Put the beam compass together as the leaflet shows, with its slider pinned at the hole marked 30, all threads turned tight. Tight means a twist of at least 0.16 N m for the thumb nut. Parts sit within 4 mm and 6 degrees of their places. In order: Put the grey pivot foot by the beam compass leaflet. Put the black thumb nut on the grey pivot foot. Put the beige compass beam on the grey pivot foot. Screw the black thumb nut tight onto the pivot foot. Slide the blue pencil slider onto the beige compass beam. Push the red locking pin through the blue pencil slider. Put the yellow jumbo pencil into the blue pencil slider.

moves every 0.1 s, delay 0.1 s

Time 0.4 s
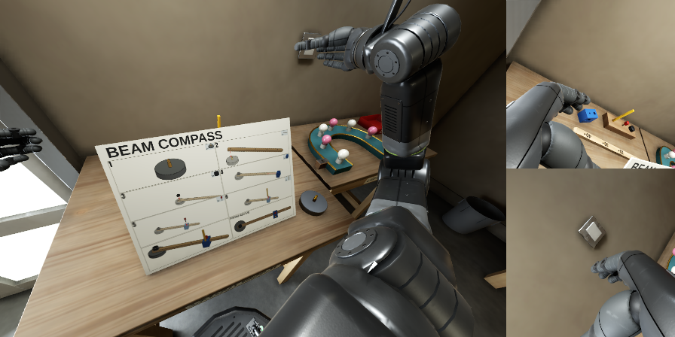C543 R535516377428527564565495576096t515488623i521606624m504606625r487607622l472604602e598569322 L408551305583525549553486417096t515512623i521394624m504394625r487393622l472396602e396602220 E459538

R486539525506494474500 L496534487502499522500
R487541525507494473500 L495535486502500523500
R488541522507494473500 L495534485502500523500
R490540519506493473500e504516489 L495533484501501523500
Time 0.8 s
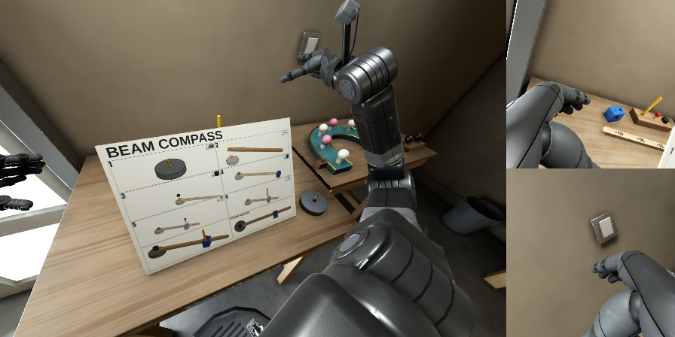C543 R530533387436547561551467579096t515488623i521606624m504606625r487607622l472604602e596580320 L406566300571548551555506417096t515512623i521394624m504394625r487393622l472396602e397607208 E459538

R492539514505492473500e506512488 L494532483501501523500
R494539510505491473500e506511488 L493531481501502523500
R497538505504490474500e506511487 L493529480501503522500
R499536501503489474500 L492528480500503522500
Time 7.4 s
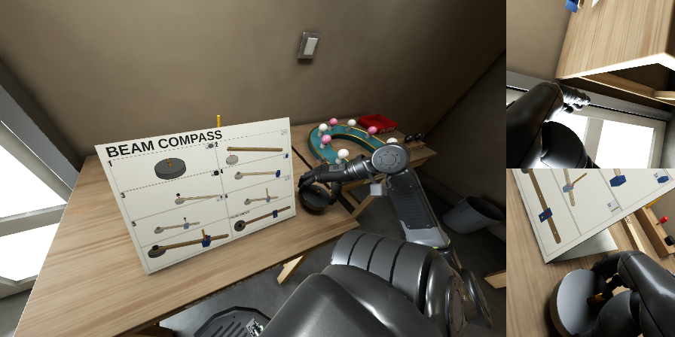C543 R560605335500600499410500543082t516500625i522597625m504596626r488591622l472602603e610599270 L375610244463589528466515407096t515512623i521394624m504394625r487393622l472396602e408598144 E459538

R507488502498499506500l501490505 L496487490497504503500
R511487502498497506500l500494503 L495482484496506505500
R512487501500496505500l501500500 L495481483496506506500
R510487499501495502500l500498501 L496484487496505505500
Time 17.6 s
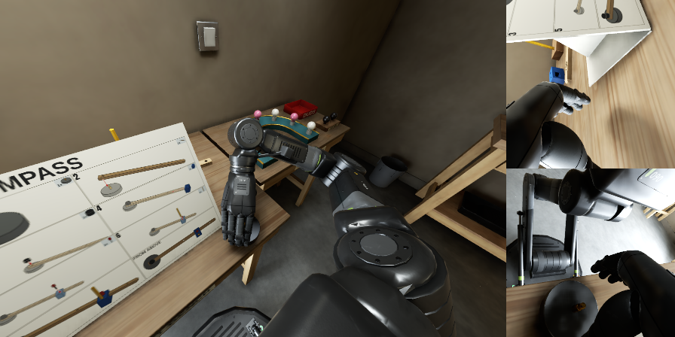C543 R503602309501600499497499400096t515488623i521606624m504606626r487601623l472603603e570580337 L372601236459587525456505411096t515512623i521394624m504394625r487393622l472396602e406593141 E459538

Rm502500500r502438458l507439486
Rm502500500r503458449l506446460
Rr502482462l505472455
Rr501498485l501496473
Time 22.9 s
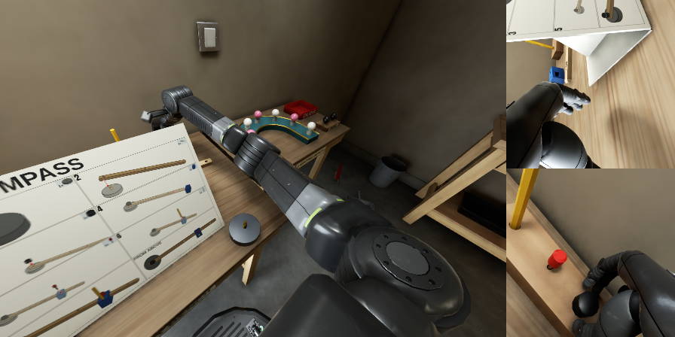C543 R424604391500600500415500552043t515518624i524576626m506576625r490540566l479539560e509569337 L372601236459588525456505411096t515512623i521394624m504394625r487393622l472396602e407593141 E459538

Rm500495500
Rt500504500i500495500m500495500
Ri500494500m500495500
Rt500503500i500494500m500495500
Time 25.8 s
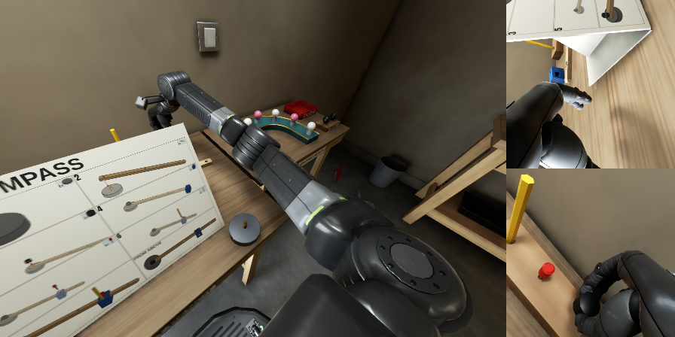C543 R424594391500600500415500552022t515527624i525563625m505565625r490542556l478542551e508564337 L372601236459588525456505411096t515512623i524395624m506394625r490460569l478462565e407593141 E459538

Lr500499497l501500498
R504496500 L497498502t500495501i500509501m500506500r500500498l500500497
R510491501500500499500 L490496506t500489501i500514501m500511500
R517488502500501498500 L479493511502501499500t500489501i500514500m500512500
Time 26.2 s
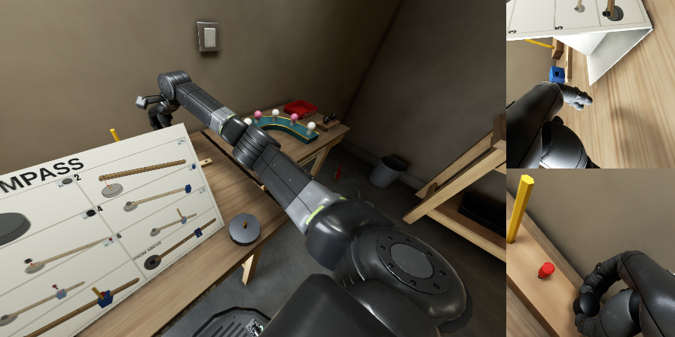C543 R425593391500600500415500552022t515527624i525563625m505565625r490542556l478542551e509564338 L370601237459588525456505411091t515507624i524403626m506399625r490460566l478461560e405591142 E459538

R522487502500502498500e518497509 L466489516504501497500t500487500i500511500m500512500
R525489501501502497500e521498509 L457486518506502495500t500488500i500512500m500512500
R526489501502502495500t503528490i496485494e520498507 L452482517508502495500t500487500i500513500m500512500
R523488499503503494500t503531488i496483494m501485494 L452478512507502497500t500487500i500510500m500512500e476485525
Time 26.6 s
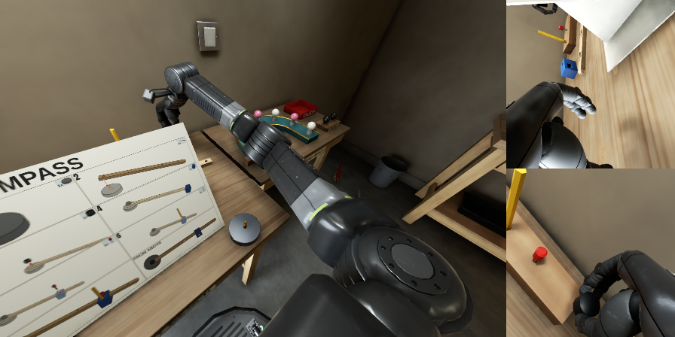C543 R434588392505600502416503554022t515527624i524563625m505565625r490542556l478542551e517563341 L354596244465588532454514412060t515492624i524419625m506415625r490460566l478461559e395582148 E459538

R520489497503504494500t504532487i497482493 L453474505503502499500t500490500m500507500e476488529
R514490496503503495500 L458469496497503502500t500497500i500502500m500505500
L464466486491504506500t500498500i500501500m500504500
L471463478488503508500t500498500i500503500m500502500
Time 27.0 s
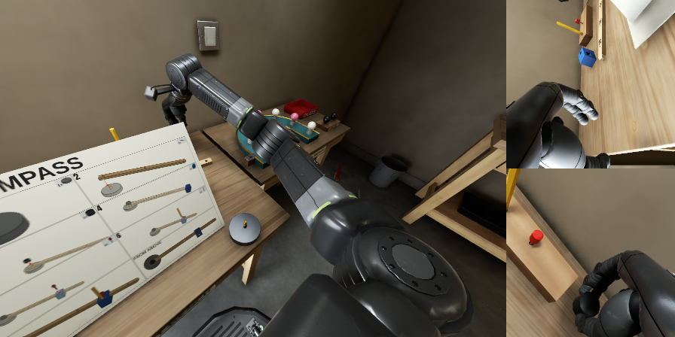C543 R440585391512599505419507558022t515527624i526563625m507565625r490542556l478542551e521562342 L337585243465588531450510414045t515484624i524424625m506423625r490460566l478461559e386576159 E459538

L477463473487503509500t500490499i499506499m500505499r500499498l501500498
L484467474489503507500t500498500i500501500m500501500r500499500l501500500
L490476479493502505500t500501500i500498500r500500501
L495486488496501502500
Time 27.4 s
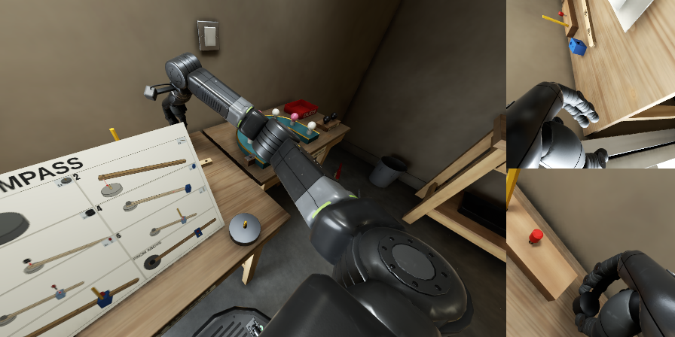C543 R440585391512599505419507558021t515528624i526563625m507565625r490542556l478542551e520562342 L328572233458588520446493416038t515479624i524427625m506426625r490459565l479461559e382568164 E459538

L499494495
L501497499
hold
hold
hold
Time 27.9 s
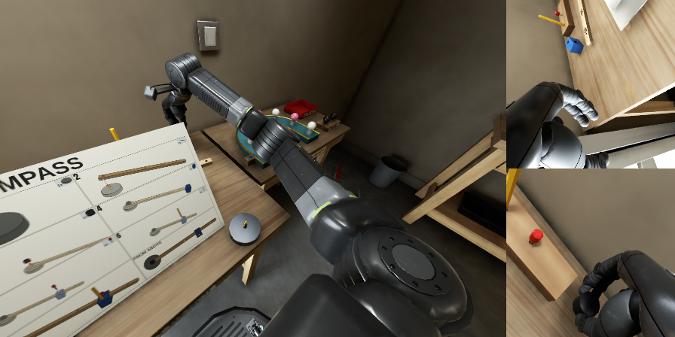C543 R440585391512599505419507558021t515528624i526563625m507565625r490542556l478542551e520562342 L328571232457588519446492416042t515481624i524425625m506425625r490460566l479461559e382567165 E459538

hold
L502498500
L504498500
L504497500
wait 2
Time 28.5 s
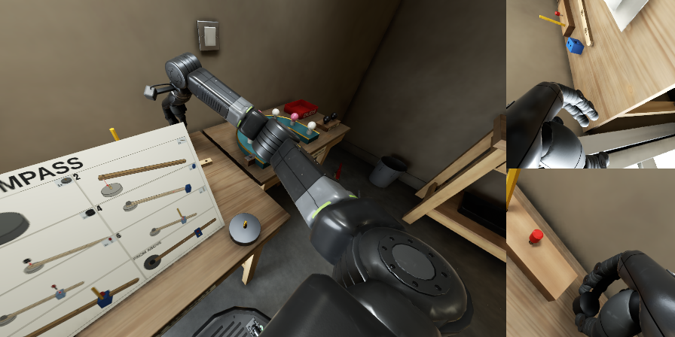C543 R440585391512599505419507558021t515528624i526563625m507565625r490542556l478542551e520562342 L328571232457588519446492416042t515481624i524425625m506425625r490460566l479461559e382567165 E459538

Rt505532487i495482493m499484493
hold
E507501
E528504
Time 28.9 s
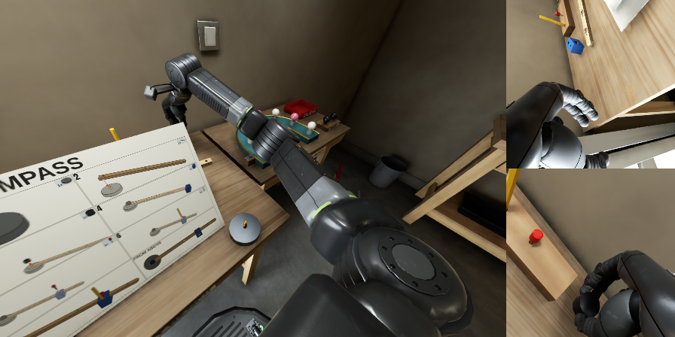C543 R441585391512599505419507558022t516527624i524563625m506565625r490542556l478542551e521562342 L328571233457588519445492417042t515481624i524425625m506425625r490460566l479461559e381567165 E459538

E559508
E592513
E621517
E640520
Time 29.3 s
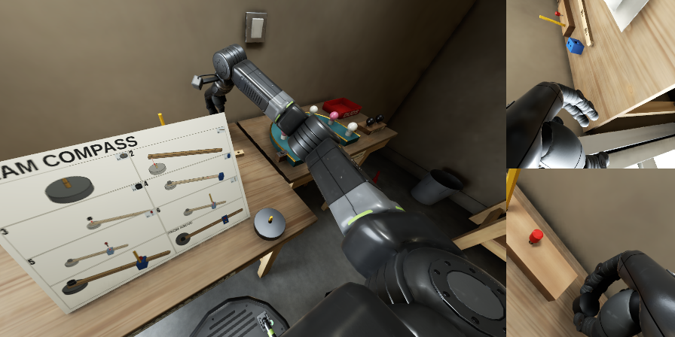C547 R494583401513599501441507581022t517527624i523563625m506565625r490542556l478542551e555560330 L338569286465588531422492438042t515481624i524425625m506425625r490460566l479461559e367566205 E478540

E649521
E645520
E627518
E599514
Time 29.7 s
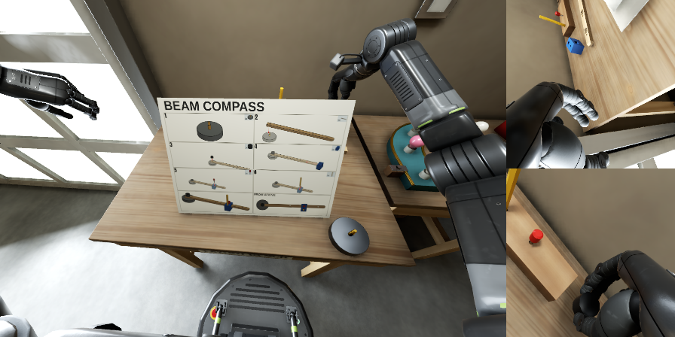C553 R592581375511599494497507600022t517527624i523563625m506565625r490542556l478542551e601558281 L398568369489588545401492493042t515481624i524425625m506425625r490460566l479461559e376564286 E513545

Rt501532487i497482493 E562509
hold
hold
hold
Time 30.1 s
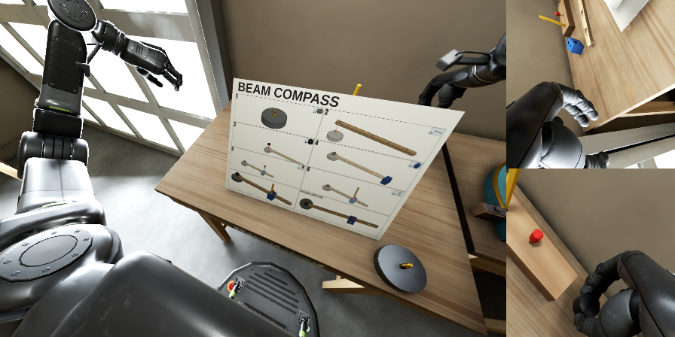C554 R620581352510599491518507598022t516527624i523563625m506565625r490542556l478542551e610558259 L429567387499588547401492514042t515481624i524425625m506425625r490460566l479461559e390564310 E525547

hold
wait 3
R500495498 L500496498
R500489498e494494502 L500490498501500500500e502494500
R500482498e490487502 L500483498e504488500
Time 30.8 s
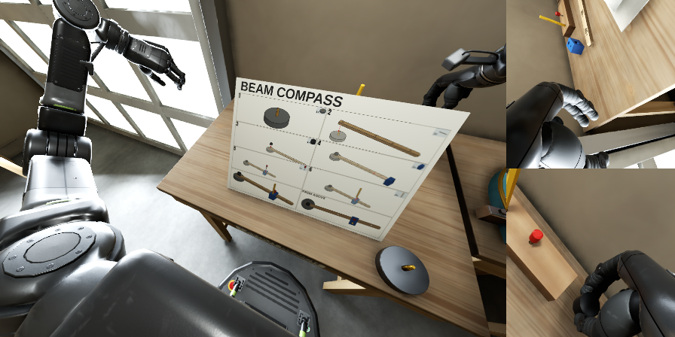C554 R621580352510599491519507598022t516527624i523563625m506565625r490542556l478542551e609558259 L430567388499588547401492514042t515481624i524425625m506425625r490460566l479461559e391564311 E525547

R500477498e488480502 L500477497e505481500
R500474497e488478503 L500474497e507479502
R500473498e488477503 L500472498e507479503
R500476499t500532487e489477502 L502475499e507480502
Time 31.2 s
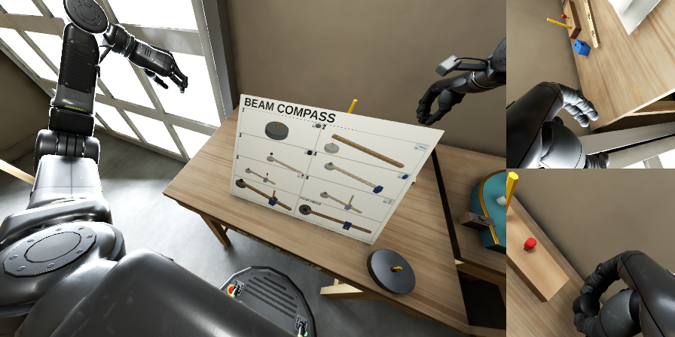C551 R623579356509599491519507598022t516527624i523563625m506565625r490542556l478542551e607559265 L432566392500588547401492515042t515481624i524425625m506425625r490460566l479461559e396565316 E525547

R501479499e490477501 L501478499e505480500
R501479499e491477501 L501478499e504479500
R500480499e492479501 L500479499e503480499
R500483499e493481500 L500482499e503483499
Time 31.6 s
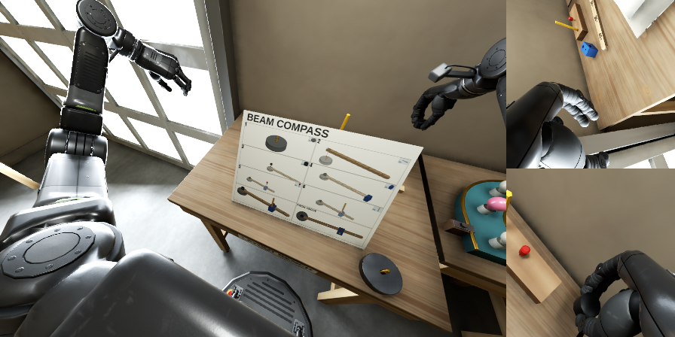C550 R625580360510599491519507598022t514527624i523563625m506565625r490542556l478542551e605559268 L434567396500588547401492515042t515481624i524425625m506425625r490460566l479461559e399565320 E525547

R500483499e493482501 L501483499e503484499
R501483499e493482501 L501482499e503484499
R501484498e493482500 L501483498e503484499
R501481498e493479500 L500480498e503481499
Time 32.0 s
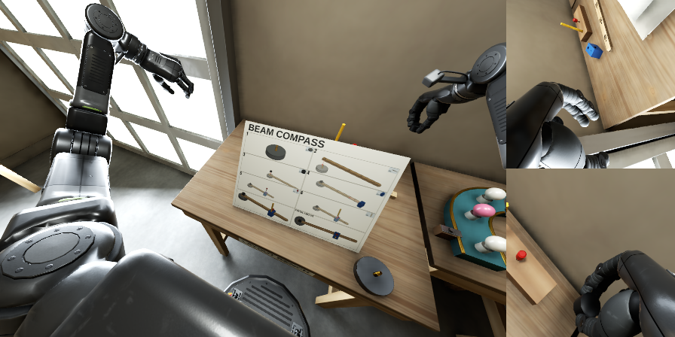C549 R626581362510599491519507598022t514527624i523563625m506565625r490542556l478542551e604559271 L435568399500588547401492515042t515481624i524425625m506425625r490460566l479461559e401566322 E525547

R500479499e493477501 L501479499e503480499
R500481499e493479502 L501481499e503481500
R501481499e493480502 L501481499e504482500
R501482499e494480501 L501481499e503482500
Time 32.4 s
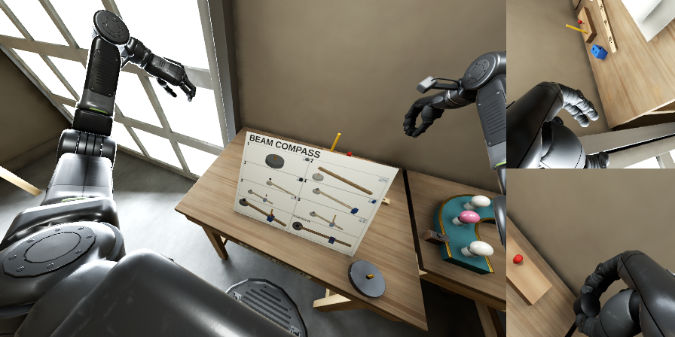C548 R627582364510599491519507598022t514527624i523563625m506565625r490542556l478542551e603559274 L436569401500588547401492515042t515481624i524425625m506425625r490460566l479461559e403567324 E525547

R500482498e494480501 L501481498e503482500
R500480498e494478502 L501479498e503480500
R501477499e493476502 L500476498e503478501
R501480498e494478503 L500479499e503479501
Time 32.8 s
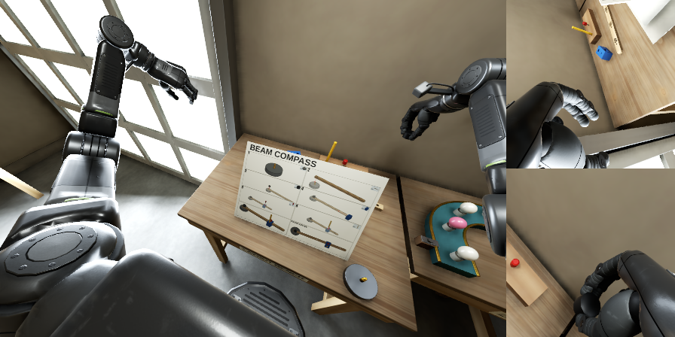C547 R628583366510599491519507598022t514527624i523563625m506565625r490542556l478542551e601559275 L437570402500588547401492515042t515481624i524425625m506425625r490460566l479461559e405568326 E525547

R500485498e495482502 L501484499e502482499
R500491499e496489502 L501490499
Re496497502
Rt503532488i498483494
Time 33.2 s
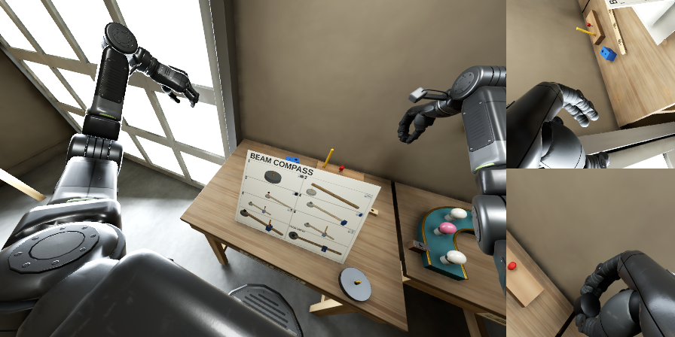C547 R628586367510599491519507598022t514527624i523563625m506565625r490542556l478542551e600561276 L437572403500588547401492515042t515481624i524425625m506425625r490460566l479461559e405570326 E525547

hold
hold
hold
hold
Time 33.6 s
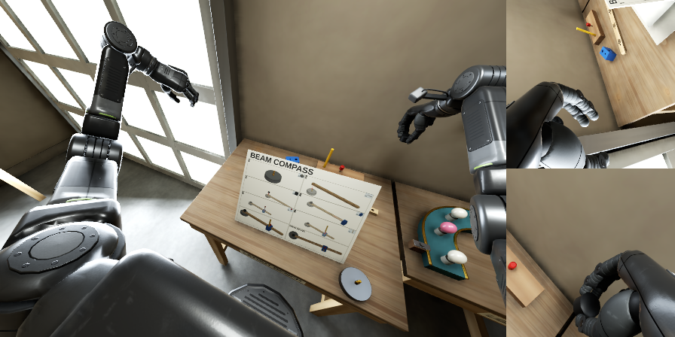C547 R628586367510599491519507598022t514527624i524563625m506565625r490542556l478542551e600561276 L437572403500588547401492515042t515481624i524425625m506425625r490460566l479461559e405569326 E525547

B500500497
B500500490
L501498498 B501501481
Rt504532487 B501501473
B501501465
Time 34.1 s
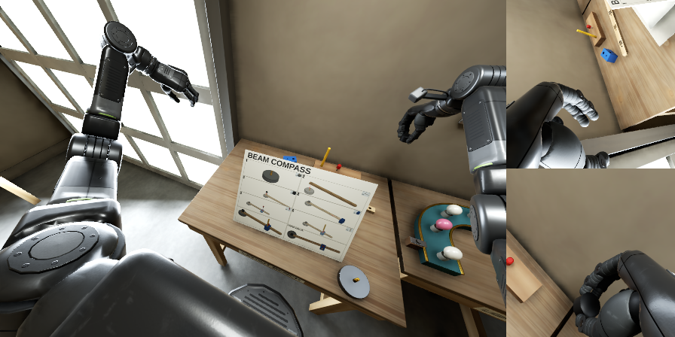C547 R629585367510599491519507598022t514527624i524563625m506565625r490542556l478542551e601561276 L437572403500588547401492515042t515481624i524425625m506425625r490460566l479461559e407569327 E525547

B502501457
B502501449
B502501443
B502502436
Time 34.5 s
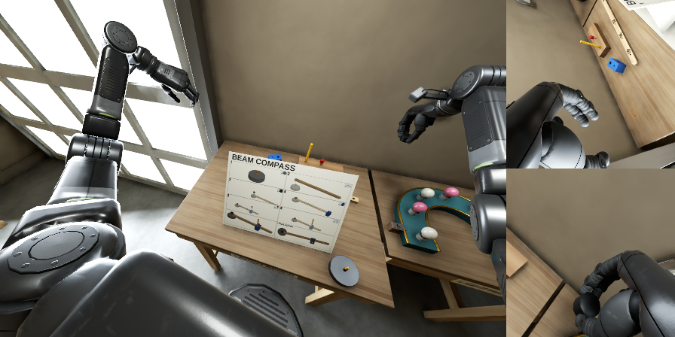C547 R629586367510599491519507598022t515527624i524563625m506565625r490542556l478542551e601561274 L438572403500588547401492515042t515481624i524425625m506425625r490460566l479461559e408569328 E525547

B503502430
B503502426
B503502423
B503502418
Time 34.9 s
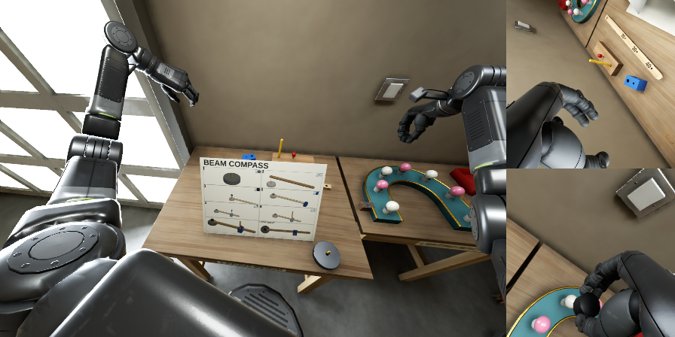C547 R628586367510599491519507598022t515527624i524563625m506565625r490542556l478542551e601561273 L437572403500588547401492515042t515482624i524425625m506425625r490460566l479461559e408569329 E525547

B503502417
B503502414
B503502414
B503502415
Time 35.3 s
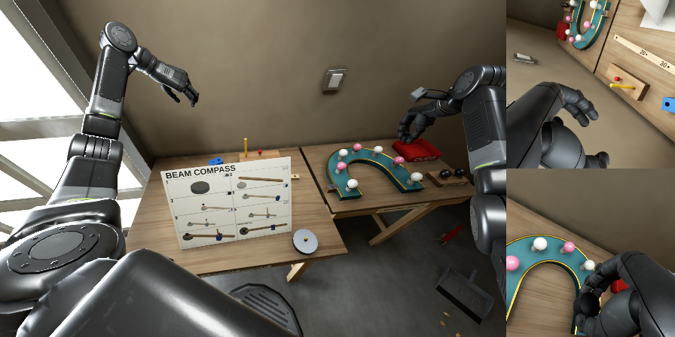C547 R629585367510599491519507598022t515527624i524563625m506565625r490542556l478542551e601561273 L438572403500588547401492515042t515482624i524425625m506425625r490460566l479461559e408569329 E525547

B503502416
B503502418
B503502421
B503502424
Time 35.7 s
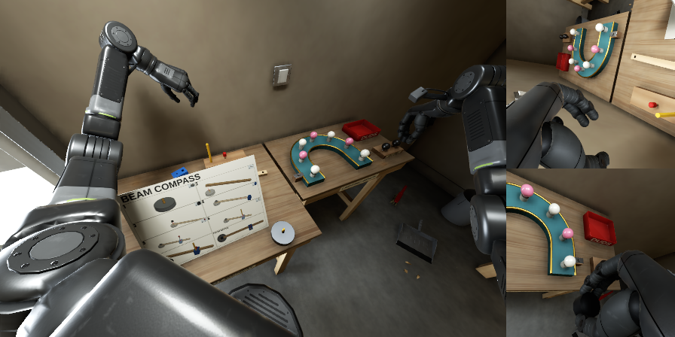C547 R628586367510599491519507598022t515527624i524563625m506565625r490542556l478542551e601561274 L437572403500588547401492515042t515482624i524425625m506425625r490460566l479461559e408569328 E525547

L500498498500500500500 B503502428
Rt505532487 B502502433
B502502440
B502502445
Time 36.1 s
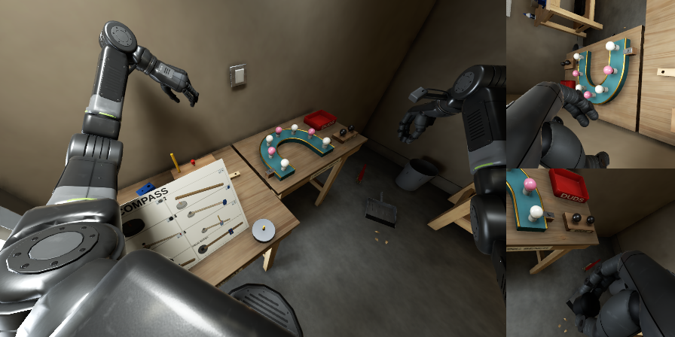C547 R628586367509599491519507598022t515527624i524563625m506565625r490542556l478542551e601561274 L437572403500588547401492515042t515482624i524425625m506425625r490460566l479461559e407569328 E525547

B502501454
R500499498 B501501461
B501501469
B501501477
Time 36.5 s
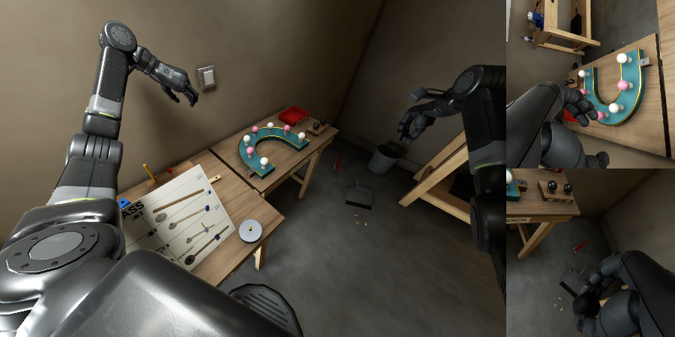C547 R628586367510599491519507598022t516527624i524563625m506565625r490542556l478542551e600561275 L437572403499588547401492515042t515481624i524425625m506425625r490460566l479461559e406569327 E525547

B501500486
B500500494
hold
hold
